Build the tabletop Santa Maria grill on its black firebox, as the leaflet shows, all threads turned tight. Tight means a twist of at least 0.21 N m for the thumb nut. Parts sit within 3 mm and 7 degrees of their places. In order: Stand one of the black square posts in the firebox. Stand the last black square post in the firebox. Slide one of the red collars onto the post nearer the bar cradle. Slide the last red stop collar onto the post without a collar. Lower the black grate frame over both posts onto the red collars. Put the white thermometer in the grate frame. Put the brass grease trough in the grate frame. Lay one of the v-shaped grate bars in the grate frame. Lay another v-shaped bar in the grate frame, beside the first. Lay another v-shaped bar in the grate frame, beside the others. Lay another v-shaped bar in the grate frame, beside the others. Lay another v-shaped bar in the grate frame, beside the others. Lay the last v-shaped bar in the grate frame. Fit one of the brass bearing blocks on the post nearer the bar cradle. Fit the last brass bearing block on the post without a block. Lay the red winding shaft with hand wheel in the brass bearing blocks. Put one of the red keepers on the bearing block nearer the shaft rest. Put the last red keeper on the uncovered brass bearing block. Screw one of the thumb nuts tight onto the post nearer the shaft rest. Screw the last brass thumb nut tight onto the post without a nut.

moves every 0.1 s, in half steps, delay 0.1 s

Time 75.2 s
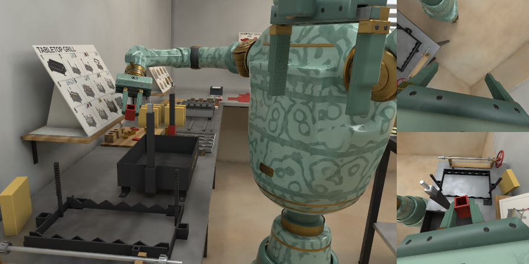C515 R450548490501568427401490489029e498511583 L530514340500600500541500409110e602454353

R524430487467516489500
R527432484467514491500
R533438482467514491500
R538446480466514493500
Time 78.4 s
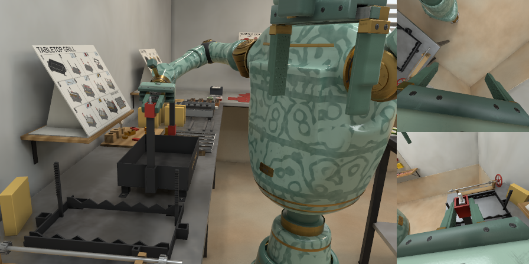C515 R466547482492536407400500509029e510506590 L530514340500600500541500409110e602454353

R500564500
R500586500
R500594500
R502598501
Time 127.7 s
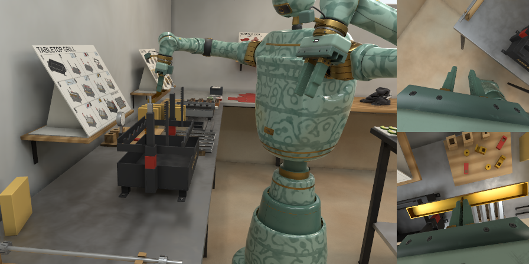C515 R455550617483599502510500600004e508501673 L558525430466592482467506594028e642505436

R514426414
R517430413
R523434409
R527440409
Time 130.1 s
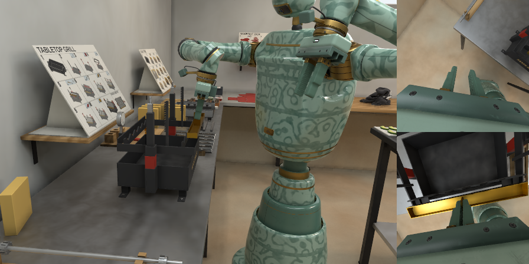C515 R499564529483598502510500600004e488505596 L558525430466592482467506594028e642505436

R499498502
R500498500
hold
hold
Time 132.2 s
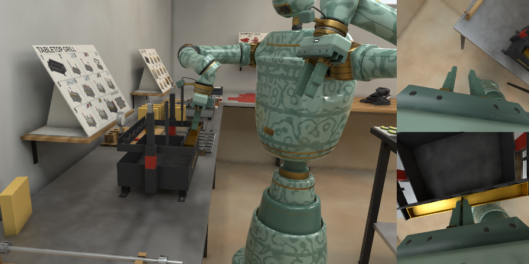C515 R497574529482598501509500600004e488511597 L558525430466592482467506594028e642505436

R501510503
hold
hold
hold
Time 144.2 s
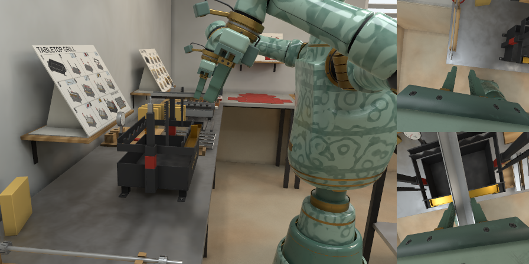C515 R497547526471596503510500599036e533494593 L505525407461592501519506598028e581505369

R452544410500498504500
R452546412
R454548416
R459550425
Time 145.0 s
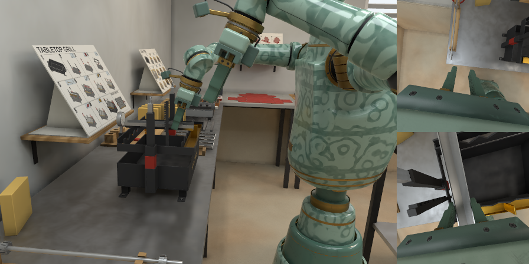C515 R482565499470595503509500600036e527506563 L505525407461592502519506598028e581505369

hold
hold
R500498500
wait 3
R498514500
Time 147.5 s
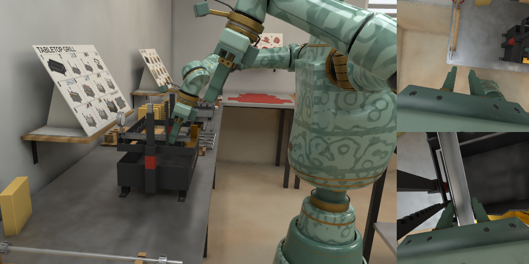C515 R481574499469595503509500600042e527511562 L505525407461592502519506598028e581505369

R542442498
R570448502
R579456527
R570466560500500498504
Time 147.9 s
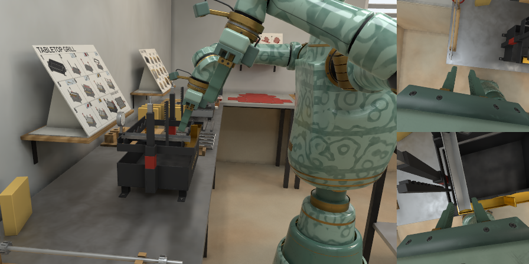C515 R492563501468595503509500600042e527503569 L505525406461592502519506598028e581505369

R556484585
R547502594
R541516599502502498500
R537524599
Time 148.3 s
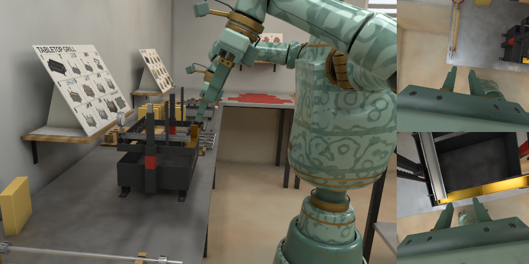C515 R503562519469595502509501600046e531502588 L505525407461592502519506598028e581505369

R533530601
R529532602
R527534602
R527536600
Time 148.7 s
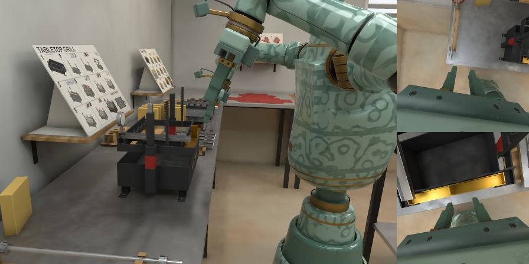C515 R509568540469595502510501600046e540505608 L505525407461592502519506598028e581505369

R523538600
R519540599
R517542597
R511544595
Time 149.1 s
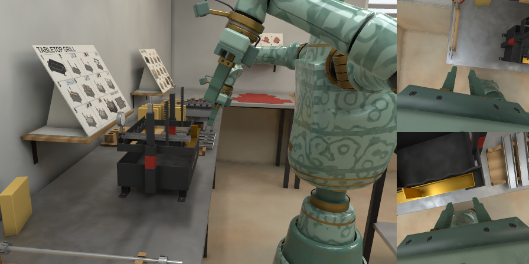C515 R514577561469595502510501600046e554510626 L505525407461592502519506598028e581505369

R507548596
R503548596
R501550596
R499552595
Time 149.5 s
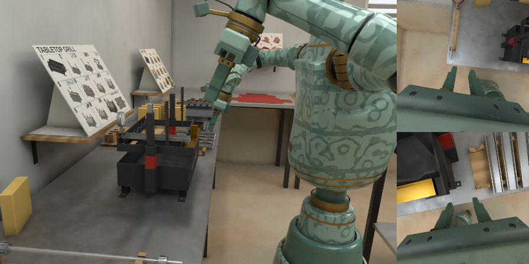C515 R515587581470595502510500600046e570514636 L505525407461592502519506598028e581505369

R494554593e552508523
R490556589500502502500e540506516
R488554583
R487550576
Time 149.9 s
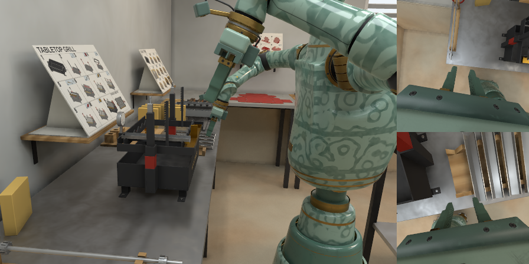C515 R513599599469595503510501599046e579516640 L505525407461592502519506598028e580506369

R490540561
R492526541
R496512520
hold
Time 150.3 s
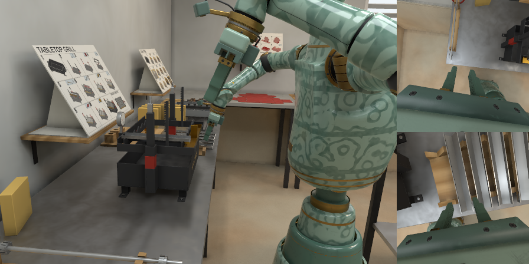C515 R511605609469595503510501599046e581518640 L505525407461592502519506598028e580506369

hold
hold
R486512503502500500500
R473526509
R469536509502500498500
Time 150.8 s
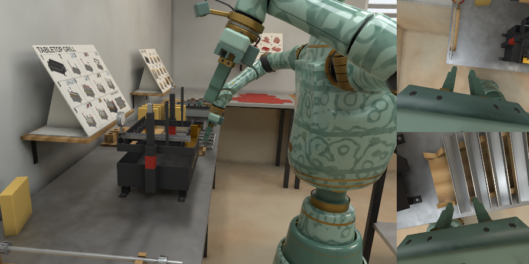C515 R509607609469595503510500599046e578519639 L505525407461592502519506598028e580506369

R477538508
R488538503
R498532500
R500532502498500500460
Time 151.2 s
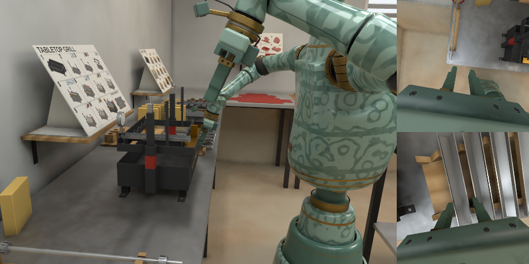C515 R505613611470595505511498599046e574522637 L506525406461592502519506598028e580505369

R498524504498500500460
R500502502498500500460
R504500504500500500490
R504500504500500500490
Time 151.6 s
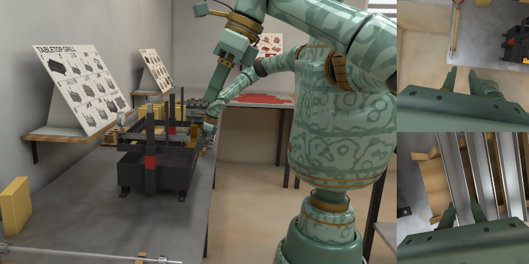C515 R505617610470595504510500599036e573523636 L505525407461592502519506598028e580506369

R502500502500500500490
hold
hold
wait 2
R502476504
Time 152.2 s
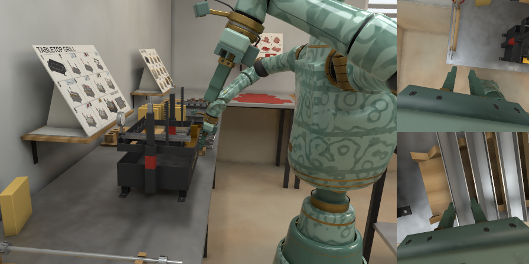C515 R505617610470595504510500599036e573523636 L505525407461592502519506598028e580506369

R502448502
R498418496e517464512
R497400488e517456512
R495390484e515456511
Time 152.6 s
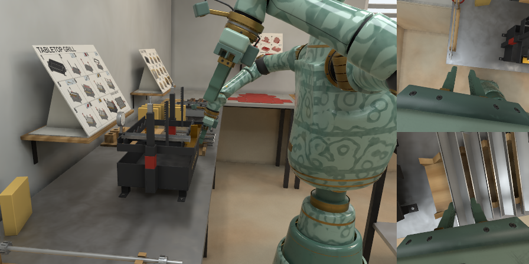C515 R505605610470595504510499599036e577517639 L505525407461592502519506598028e580505369

R494388482
R490384481
R490386479
R490386475
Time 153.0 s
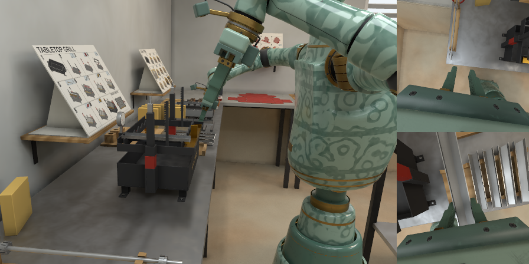C515 R503582607470595504510499599036e579509640 L505525407461592502519506598028e580506369

R489386471
R487386467
R485388463e477454488
R482390457
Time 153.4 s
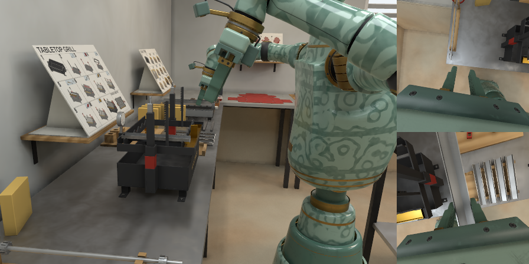C515 R500559601470595504510499599036e575501638 L505525407461592502519506598028e580505369

R479396450
R476404440
R472412432
R468430419
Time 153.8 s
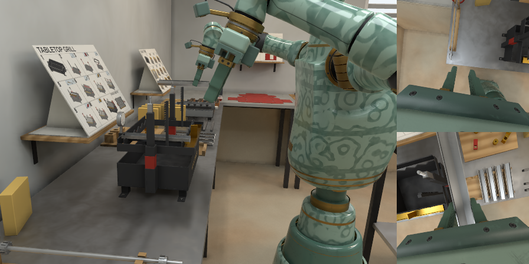C515 R495538590470595504510499599036e565491631 L505525407461592502519506598028e581505369

R467452407
R468480396
R472502392
R478520392
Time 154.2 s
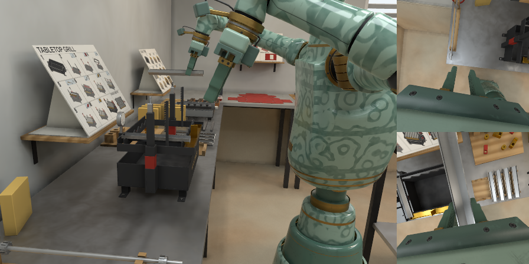C515 R488530570471595504510499599036e551486618 L505525407461592502519506598028e581505369

R482534395498498502500
R487544399
R491554400
R493560404
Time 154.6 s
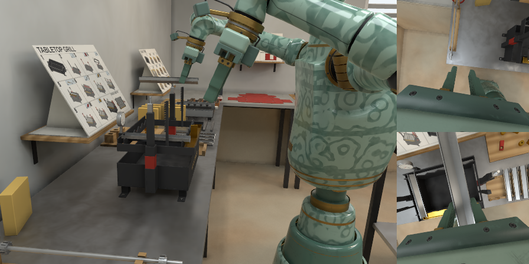C515 R485538548470595504510499599036e539489604 L505525407461592502519506598028e581505369

R497564406
R498564410
R498566410
R500568414
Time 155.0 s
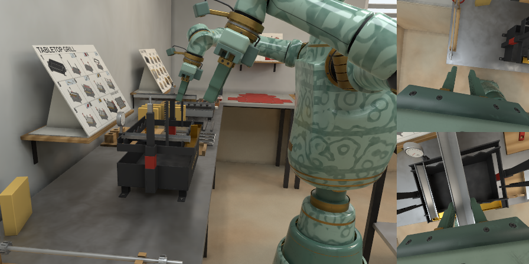C515 R484551528470595504510499600036e531496588 L505525407461592502519506598028e581505369

R501566422
R500552438
R500536458
R500518480
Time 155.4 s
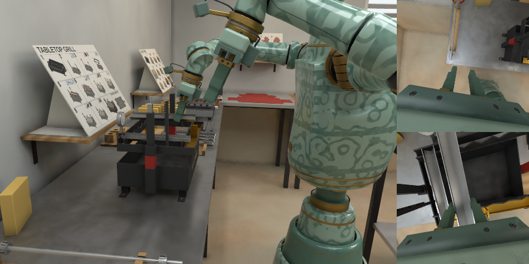C515 R483564513470595504510499600036e528503576 L505525407461592502519506598028e581505369

hold
R500498502500500502500
hold
R502498500500500502500
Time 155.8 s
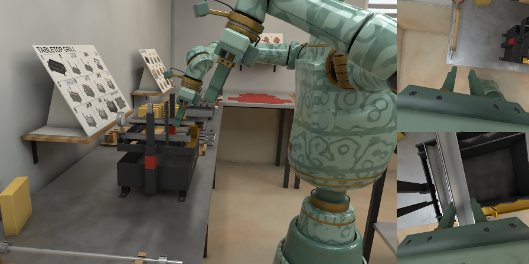C515 R483565511470595503510500600036e528504575 L505525407461592502519506598028e581505369

hold
hold
hold
hold
R496516502
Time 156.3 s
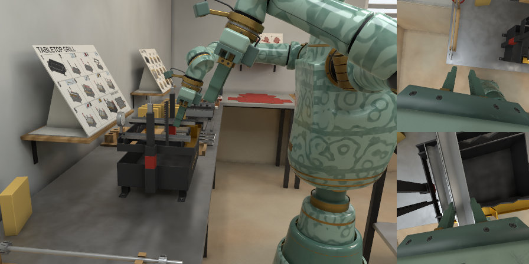C515 R483565511469595503510500600036e528504575 L505525407461592502519506598028e581505369

R494534505498500500500
R492540505
R492534503
R494528501
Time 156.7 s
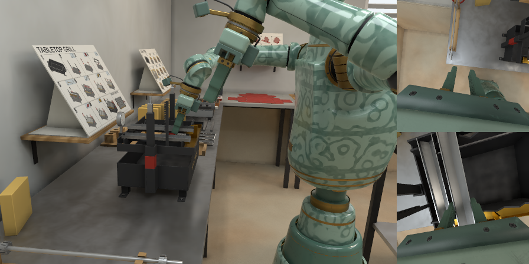C515 R482573512470595503510500600036e528509575 L505525407461592502519506598028e581505369

R498522500
R498512500
hold
hold
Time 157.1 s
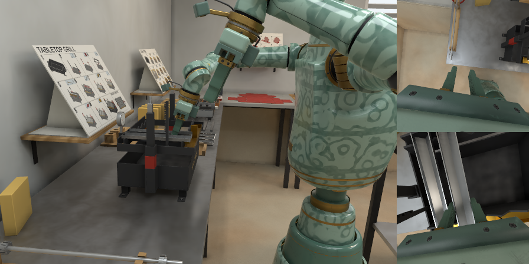C515 R481576512469595503510500600036e528511574 L505525407461592502519506598028e581505369

R502502502500500498510
R500502502500500498506
R500500502
hold
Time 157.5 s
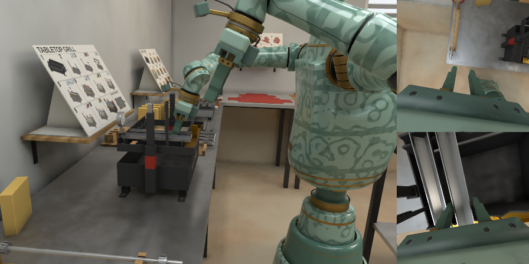C515 R481576512470595503510500600042e528511575 L505525407461592502519506598028e581505369

hold
hold
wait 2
R504476500
R512452499
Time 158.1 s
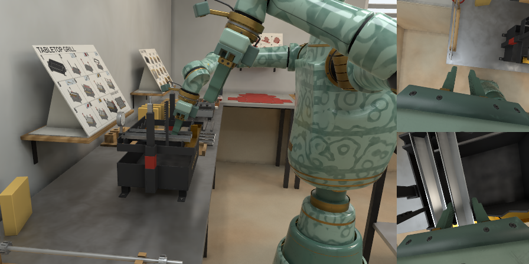C515 R481575512470595503510500600042e528510575 L505525407461592502519506598028e581505369

R541444504
R568450514
R561462549
R540476583500500500504
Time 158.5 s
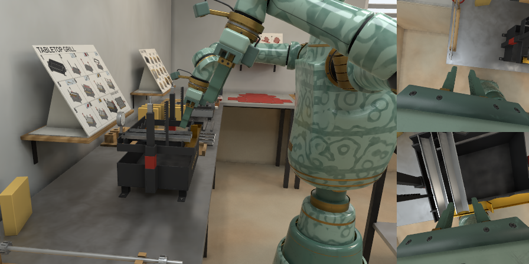C515 R492564516469595502509501600042e529503583 L505525406461592502519506598028e581505369

R527486602
R526488606
R526490606
R526492606
